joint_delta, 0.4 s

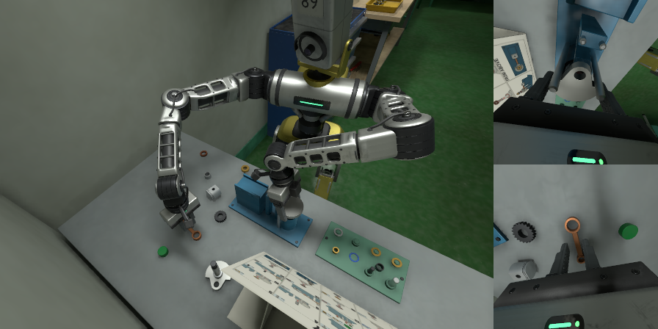R joints 97 42 -113 74 -80 74 -39, 535 -286 57, 0 0 -100, 93 -36 0, 26. L joints 112 5 -114 98 -74 82 -17, 388 22 118, 5 27 -96, -98 21 1, 81. Torso joints 348. Base. Camera 786 74 764, -60 -29 -75, -38 92 -5

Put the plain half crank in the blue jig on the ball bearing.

R500501500501499500501500 L498499500500499499501490 B500500500
